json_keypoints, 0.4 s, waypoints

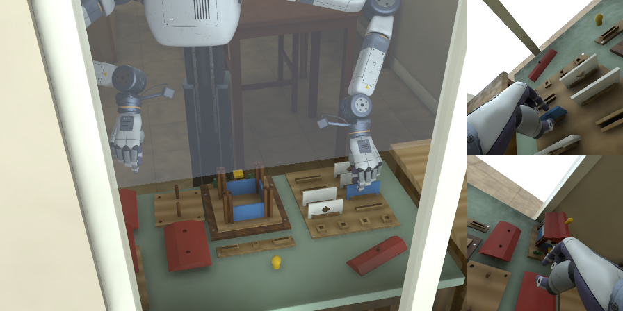R 548 -107 200, 0 0 -100, 100 0 0, 11, tips 15 28 125, 15 65 125, 6 43 74, -10 40 66, -21 39 59. L 430 489 50, -1 0 -100, -97 -25 1, 8, tips 15 -30 124, 15 -63 125, 7 -43 74, -10 -40 66, -21 -39 60. Base. Camera 1729 257 1066, -81 -8 -57, -6 100 -4
{"right": {"points": [547.9, -107.3, 319.9, 532.2, -107.3, 200.0, 563.4, -107.3, 199.9], "thumb": [15.4, 28.1, 124.6], "index": [15.1, 65.1, 125.4], "middle": [6.4, 43.4, 73.7], "ring": [-9.6, 40.1, 65.8], "little": [-21.1, 38.5, 59.4]}, "left": {"points": [430.4, 489.0, 170.0, 416.1, 485.1, 50.1, 443.0, 492.0, 49.9], "thumb": [15.1, -30.4, 124.3], "index": [15.1, -63.3, 125.4], "middle": [6.6, -43.2, 74.4], "ring": [-9.7, -40.2, 65.8], "little": [-21.5, -39.0, 59.7]}, "base": [0.0, 0.0, 0.000]}

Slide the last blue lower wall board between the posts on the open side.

{"right": {"points": [547.7, -107.5, 319.9, 532.1, -107.5, 199.9, 563.1, -107.5, 199.9], "thumb": [15.3, 28.2, 124.6], "index": [15.3, 64.9, 125.4], "middle": [6.3, 43.5, 73.4], "ring": [-9.6, 40.1, 65.9], "little": [-20.6, 38.6, 58.6]}, "left": {"points": [430.1, 488.1, 168.1, 419.7, 485.3, 48.1, 439.0, 490.3, 48.0], "thumb": [16.1, -38.6, 121.9], "index": [16.7, -54.2, 122.9], "middle": [6.5, -43.2, 70.3], "ring": [-9.7, -40.2, 62.5], "little": [-21.4, -39.0, 57.3]}}
